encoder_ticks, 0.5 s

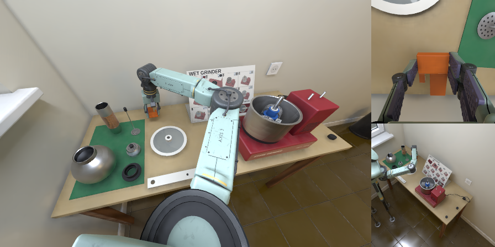R joints 18 98 -89 87 -82 84 -138, 747 277 855, 4 12 -99, -45 89 9, 50. Torso joints 616. Base. Head 8 47. Camera 235 11 1346, 68 9 -73, 14 -99 0
2250,3162,1035,3034,1116,3008,480,50,616,0,0,2048,2138,2583

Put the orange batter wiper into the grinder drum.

2308,3176,1150,3011,1234,3009,607,37,616,0,0,2048,2140,2582
